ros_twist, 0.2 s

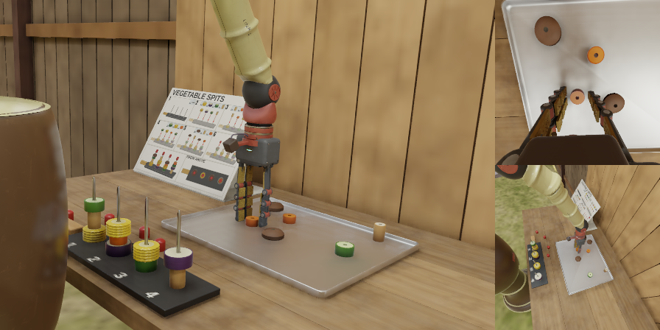R 661 -17 29, 0 0 -100, -2 -100 0, 46. Base. Camera -137 -728 372, 72 66 -21, 69 -73 5

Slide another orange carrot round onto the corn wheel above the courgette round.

twist: {linear: {x: -0.002, y: 0.004, z: 0.000}, angular: {x: 0.00, y: 0.00, z: 0.00}}
gripper: {position: 0.023}
cmd_vel: {linear: {x: 0.000, y: 0.000}, angular: {z: 0.00}}
